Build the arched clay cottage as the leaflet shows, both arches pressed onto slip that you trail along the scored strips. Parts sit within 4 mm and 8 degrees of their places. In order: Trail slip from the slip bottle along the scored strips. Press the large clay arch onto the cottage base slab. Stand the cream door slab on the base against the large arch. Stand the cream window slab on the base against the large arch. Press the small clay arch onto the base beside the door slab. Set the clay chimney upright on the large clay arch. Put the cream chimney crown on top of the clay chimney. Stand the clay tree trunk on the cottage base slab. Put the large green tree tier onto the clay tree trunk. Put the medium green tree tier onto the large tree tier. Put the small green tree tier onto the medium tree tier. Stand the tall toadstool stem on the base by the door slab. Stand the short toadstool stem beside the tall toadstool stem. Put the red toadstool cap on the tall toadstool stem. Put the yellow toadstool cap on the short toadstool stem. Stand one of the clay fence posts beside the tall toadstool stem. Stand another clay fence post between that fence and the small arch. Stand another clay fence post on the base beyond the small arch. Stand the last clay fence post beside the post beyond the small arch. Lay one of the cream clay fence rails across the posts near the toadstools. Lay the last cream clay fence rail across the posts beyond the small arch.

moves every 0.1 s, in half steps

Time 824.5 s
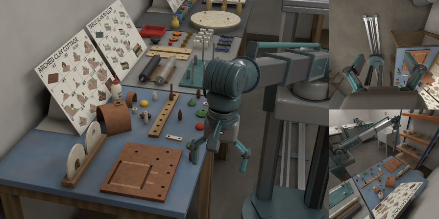C531 R530657453500600500403500526096e543608473

hold
R498490506
R497472514
R493464529500502500500
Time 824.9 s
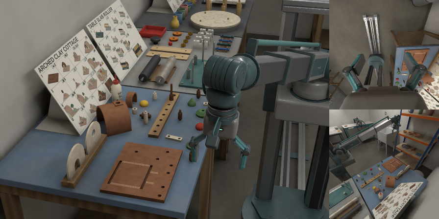C531 R530654454500600500403500526096e543607473

R487468544499504502500
R480480567500506504500
R474490591502510507500
R468500610503514510500
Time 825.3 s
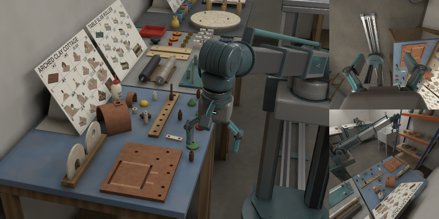C531 R527651466497600500405497530096e541603483

R464512621501520513500
R462520627501524515500
R461526629500526517500
R461526629500528517500
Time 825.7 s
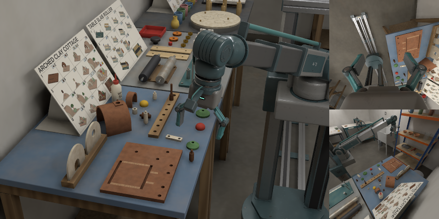C531 R520654487489599501410489543096e541607502

R461526629499528519500
R461526629499528519500
R463526629499528519500
R463526629499528519500
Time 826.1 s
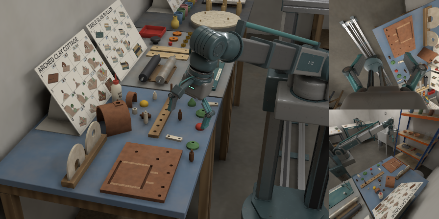C531 R514659509478598503420481557096e541612522

R461526629497528520500
R461526629497526520500
R461528629495526519500
R461528629495526519500
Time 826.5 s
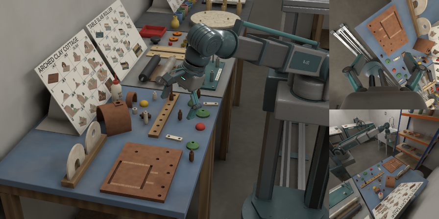C531 R507663531468595504433474570096e542618542

R463526629495526519500
R463526629494526521500
R463526629494526521500
R463526629492526521500
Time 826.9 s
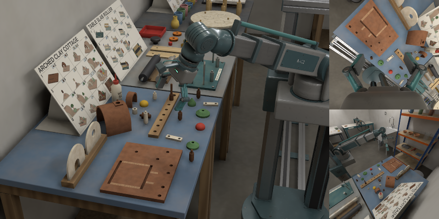C531 R500668553458591506448470580096e543625561

R461526629490526520500
R463526629490526520500
R463526629490526520500
R463526629490524522500
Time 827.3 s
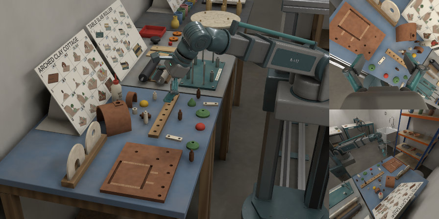C531 R494672575449586508464470589096e543632580

R461526629490524522500
R461526629488524521500
R464526628488524521500
R464526628488522521500
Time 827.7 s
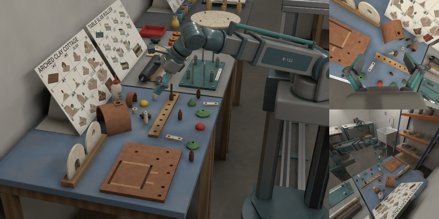C531 R487677597440580509480474595096e543639598

R464526628488522521500
R463524629485522522500
R461526629485522522500
R464524621484520520500
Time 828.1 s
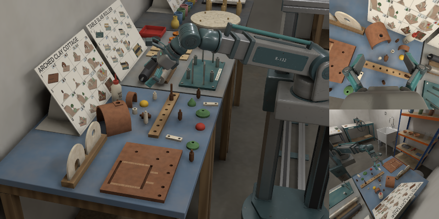C531 R481681619432573511495481598096e543646616

R468524612486518518500
R473520592487514517500
R478516573491512513500
R486510548
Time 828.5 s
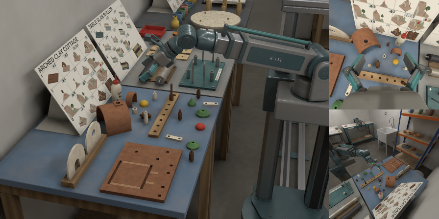C531 R476685635427567511505489599096e542652629

hold
R496502509499502502500
R499500502
hold
hold
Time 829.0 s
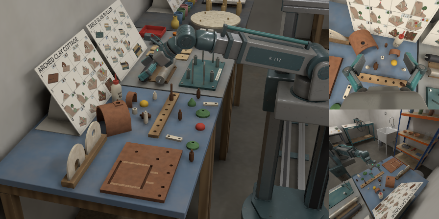C531 R476685637426566512506489599096e542653631

R493506519500502500500
R484514541499504502468
R474522567496512505500
R467528581495520507500
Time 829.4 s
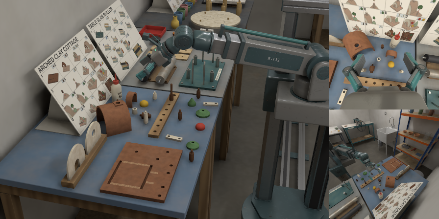C531 R473688644425565514510491599093e540655635

R462530577495524509500
R458536565495524509500
R456550547494524510500
R455564534494526510500
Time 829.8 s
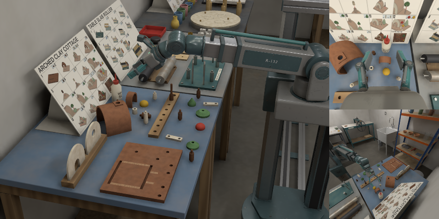C531 R466695655425562522525495597064e534661641

R456570524494524510500
R461568517495520509500
R472554513495514507500
R479538509
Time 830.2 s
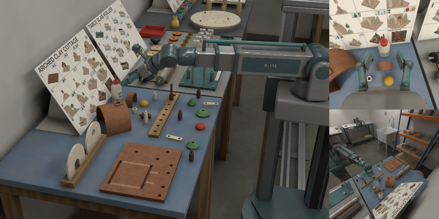C531 R459705658424559529535500593064e528672641

R490522505
hold
hold
hold
R483516506
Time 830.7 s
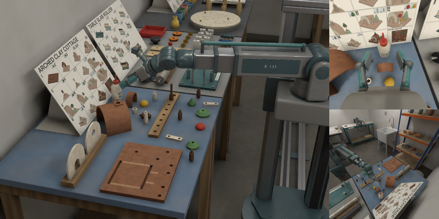C531 R458707658424559529536500593064e526674641

R465532512
R450548519
R445552520
R455546517
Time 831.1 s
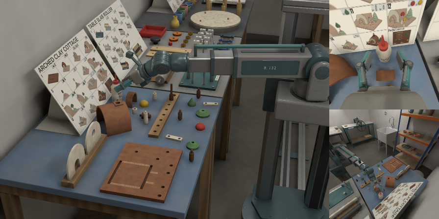C531 R451714661424559529536500593064e519680643

R465536512
R480522507
hold
hold
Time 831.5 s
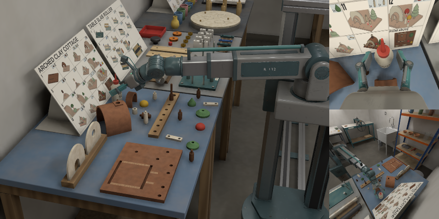C531 R447719662424559529536500593064e515684644

R500500500500500500460
R500500500500500500460
R500500500500500500460
R500500500500500500460
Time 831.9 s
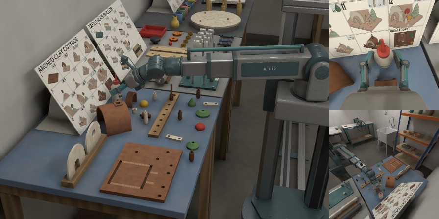C531 R447719662424559529536500593046e515684644

R500500500500500500460
R500500500500500500490
R500500500500500500490
R500500500500500500490
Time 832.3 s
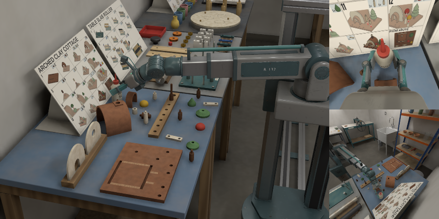C531 R447719662424559529536500593042e515684644

hold
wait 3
R500472500
R500442496
R502406479494500500500
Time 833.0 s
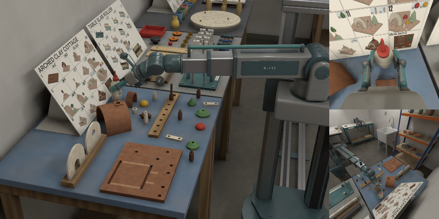C531 R447713662425559529536500593042e515681644

R503388458485500501500
R504392435473500503500
R504408418463500503500
R503432409454500502500
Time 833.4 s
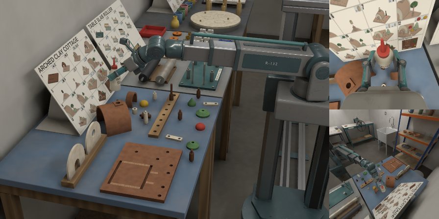C531 R447696651424562519536516592042e515665640

R504448407451500498500
R503462403449500498500
R504472401450500496500
R504480401451502494500
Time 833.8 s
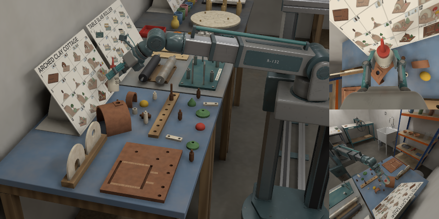C531 R448689635425567501537541583042e515656635

R505484399450502491500
R507490398450502490500
R507492398451502488500
R505496397454502486500
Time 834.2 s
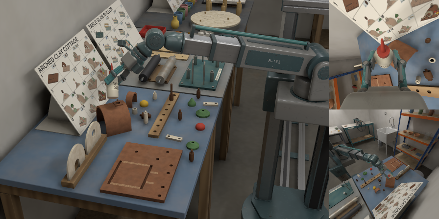C531 R449688617430569483542560568042e514653630

R505498397454502485500
R505500399453502484500
R507502398453502482500
R506504400454502480500
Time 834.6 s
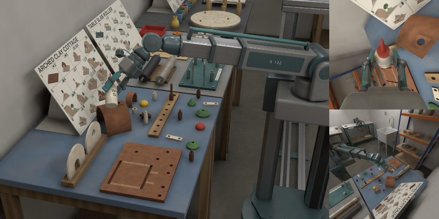C531 R450688600436568465549572549042e511653623

R507504398455502478500
R507506398455502476500
R507506398456502475500
R507506398459500473500
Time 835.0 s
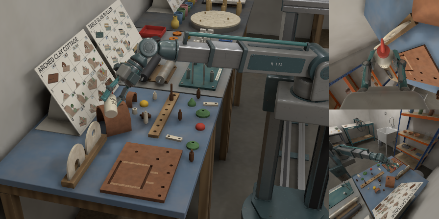C531 R451689582445565448560574529042e508655616

R506506400460500472500
R506504400460500472500
R506504400460500470500
R507504398461500468500
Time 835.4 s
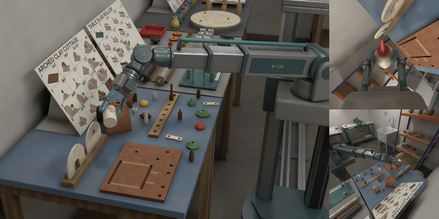C531 R452690565455560434573568513042e503658609

R507506398464498467500
R507506398464498465500
R506506400466496466500
R506510400467496464500
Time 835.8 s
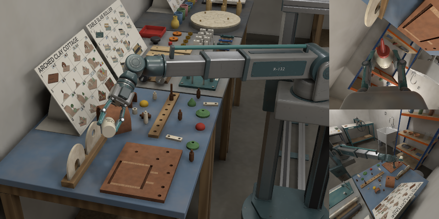C531 R453691547468553421585553501042e496662600

R506514400467496464500
R508518402469496463500
R508522402470494461500
R508528407473492460500
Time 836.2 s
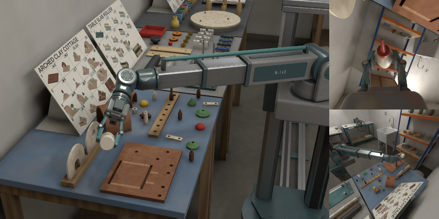C531 R454694530481544412595532496042e490669589

R508536407473492460500
R507552409475492458500
R506564412476492461500
R504578429482492468500
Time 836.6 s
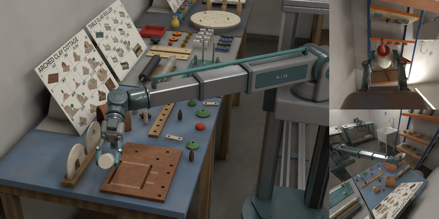C531 R456703515495533406600508498042e483682578

R503582448487494478500
R503572469
R504556484496498494500
R501532496
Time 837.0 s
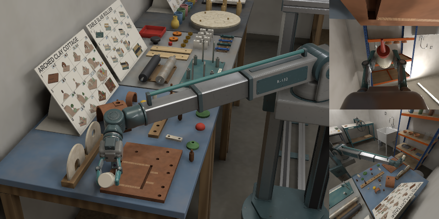C531 R456715509500529404600500500042e479695573

hold
hold
hold
R500506500
R498510499
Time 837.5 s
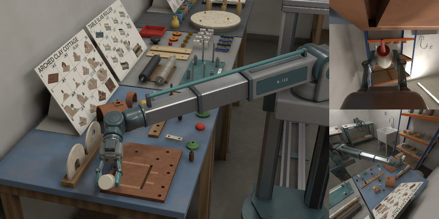C531 R456717510500529404600500500042e479697573

R498514499
R497514501
R499514502
R502512501
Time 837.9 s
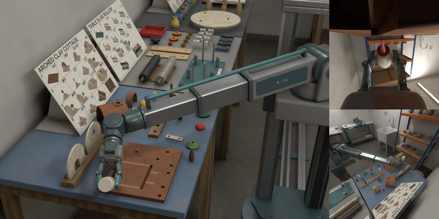C531 R456719510500529404600500500042e479699573

R511508498
R524502494
R536502490
R543502489
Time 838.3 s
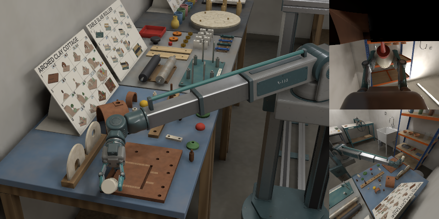C531 R459720509500529404600500500042e482700572

R550502487
R553500486
R554500487
R554500487
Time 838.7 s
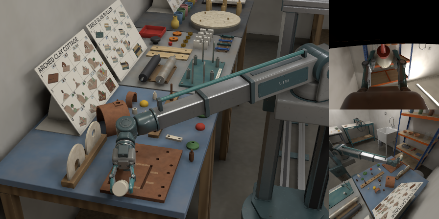C531 R467720507500529404600500500042e490700571

R552500488
R549500489
R545500489
R538498491
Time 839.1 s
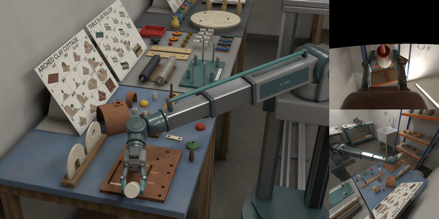C531 R476720505500529404600500500042e498700569

R526494495
R516490502
R522490526
R534494545
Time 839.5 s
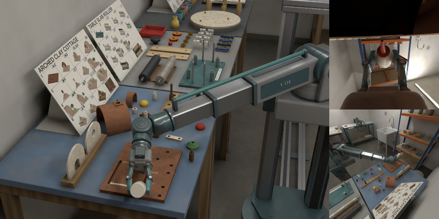C531 R480719505500529404600500500042e503699570

R532502545
R522508528
R519510507
R523506496
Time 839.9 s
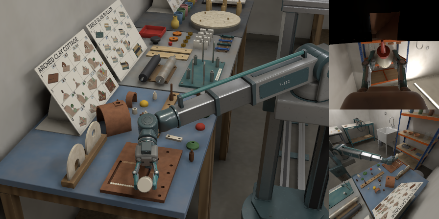C531 R484720511500529404600500500042e507700575

R531500493
R533500493
R523494496
R513490505
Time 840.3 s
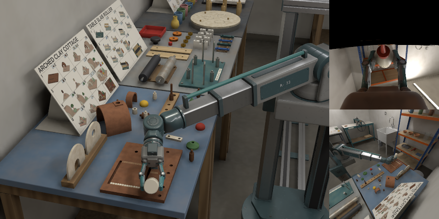C531 R489720510500529404600500500042e512699575

R508488524
R509492549
R512496564
R513500567
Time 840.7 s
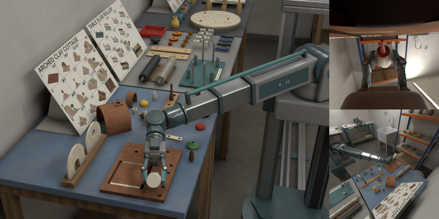C531 R491718516500529404600500500042e514698580

R509506549
R502512529
R491510513
R479506509
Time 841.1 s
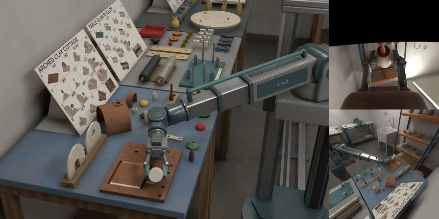C531 R492720522500529404600500500042e515699586

R470500510
R469500509
R476496506500500500500
R486490508
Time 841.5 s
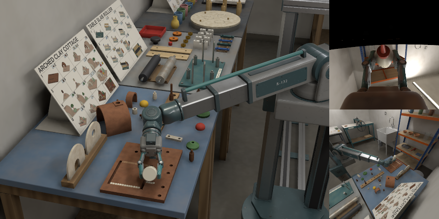C531 R487720524500529404600500500042e510699587

R492490531
R492494555
R492504555
R493510536
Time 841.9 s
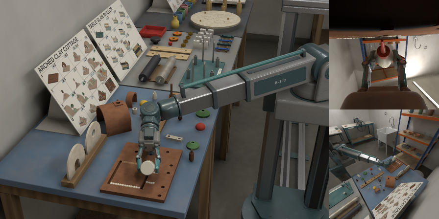C531 R485719531500529404600500500042e509699593

R487510517
R477504510
R464500510
R455500511
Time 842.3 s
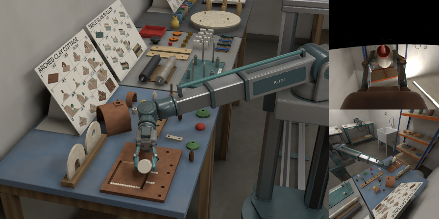C531 R482720533500529404600500500042e506699595

R451502511
R448502512
R446502513
R446500513
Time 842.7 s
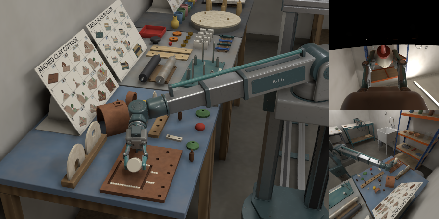C531 R473720535500530404600500500042e497700596

R448500512
R451500511
R455500511
R460498508
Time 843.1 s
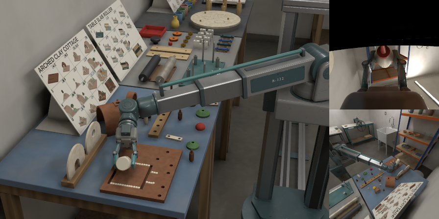C531 R465720537500530404600500500042e489700598

R474486507
R488474504
R497474501
hold
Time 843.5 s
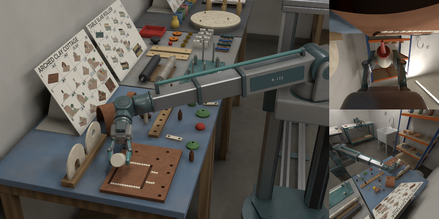C531 R462717538500529404600500500042e486697599

hold
hold
hold
R500472504
R498444512501500503500
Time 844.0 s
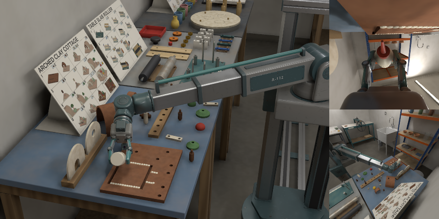C531 R462716538500529404600500500042e486696599

R496418533506502513500
R495408552512506524500
R492418565518508532500
R492434572520508538500
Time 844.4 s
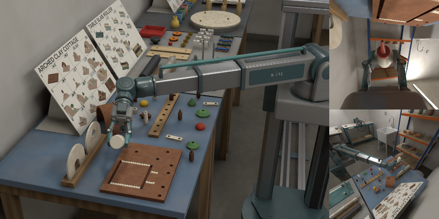C531 R461702545494535406599511498042e489681604

R489452573524508539500
R488462575525508540500
R490470577526508538500
R491474580528506539500
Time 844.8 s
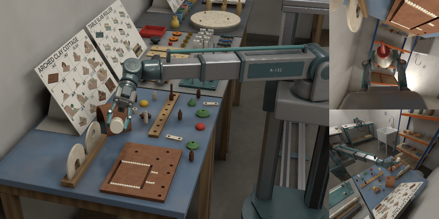C531 R459695558480545413594534496042e495670612

R491480580529504537500
R490482582531504537500
R490486582531504536500
R490486582532502534500
